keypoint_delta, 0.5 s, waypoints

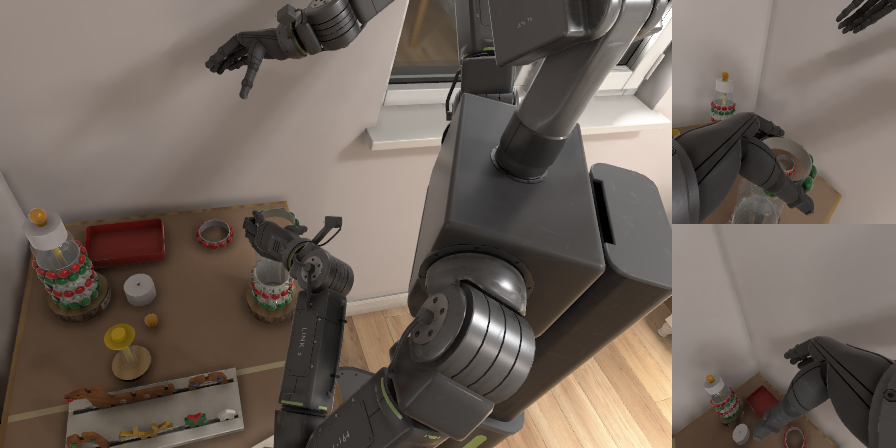R -124 434 690, -53 71 -47, -66 0 75, 81, tips 13 -10 103, 18 89 104, 3 90 105, -11 90 102, -24 88 86. L -18 659 574, 6 54 84, 99 10 -13, 81, tips 12 9 104, 18 -87 105, 3 -92 104, -10 -90 101, -23 -85 87. Base. Camera 915, 10 74 66, 99 -14 0

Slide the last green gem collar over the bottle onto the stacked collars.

R500500500500500500500500500i500500500r500500500 L499500488490498501509500498t500493502i499499499m502507501r501502500l500499500 B500500500
